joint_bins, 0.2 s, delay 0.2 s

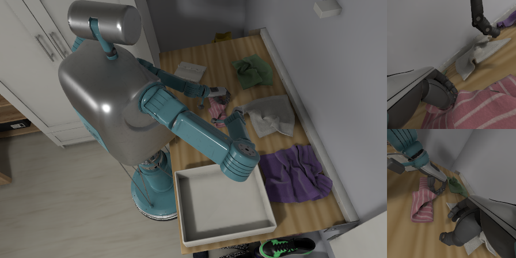R joints 21 87 -57 128 29 -25 54, 352 -302 872, 0 15 -99, 94 34 5, 40, tips 15 19 125, 21 75 125, 4 75 125. L joints 42 -2 -80 77 -13 -54 68, 453 -158 812, 26 -19 -95, -85 42 -32, 0, tips 16 -44 123, 21 -57 125, 4 -55 124. Torso joints 341. Base. Camera -199 -733 1915, 32 44 -84, 70 -71 -11

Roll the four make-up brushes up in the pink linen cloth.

128 128 128 128 128 128 128 108 128 128 128 128 128 128 128 128 128 142 125 118 120 154 126 127 0 128 128 128 128 128 128 128 128 128 128 128 128 128
